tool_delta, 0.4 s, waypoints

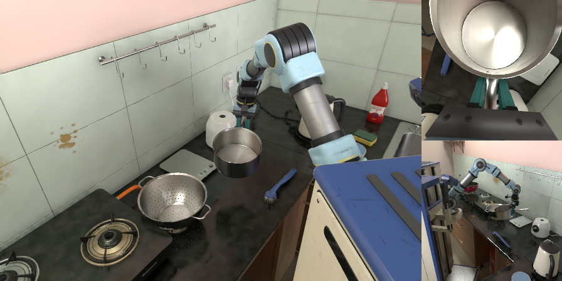R 104 650 988, -8 99 -7, -97 -6 25, 20. Camera 857, -1 56 83, 100 3 0

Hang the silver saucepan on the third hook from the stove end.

R521549423499492451480
